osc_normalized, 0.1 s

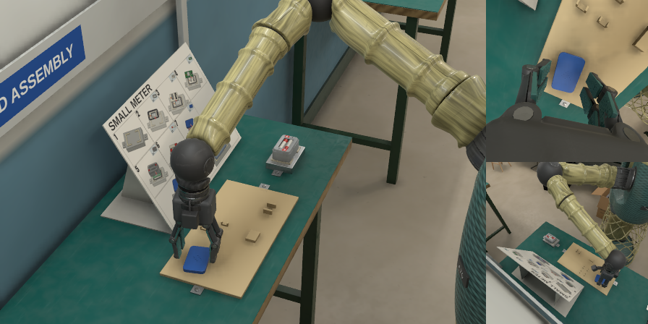R 693 -227 847, 1 0 -100, -98 21 -1, 65. Camera 613 988 1936, -1 -81 -58, -100 3 -1

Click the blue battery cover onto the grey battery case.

[0.004, 0.001, -0.027, -0.010, 0.008, 0.001, -0.05]
